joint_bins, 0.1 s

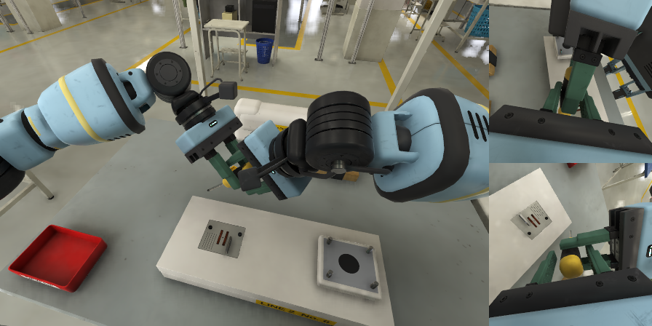R joints 104 27 -79 119 -113 65 -56, 448 41 211, 33 56 -76, 39 65 65, 56. L joints 100 33 -74 93 123 -79 118, 449 42 211, -37 -62 -69, -87 50 2, 33. Torso joints 458. Base. Head 6 45. Camera 163 8 527, 71 7 -70, 10 -99 0

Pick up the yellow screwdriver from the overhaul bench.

128 128 128 128 128 128 128 130 128 128 128 128 128 128 128 0 128 128 128 128 128 128
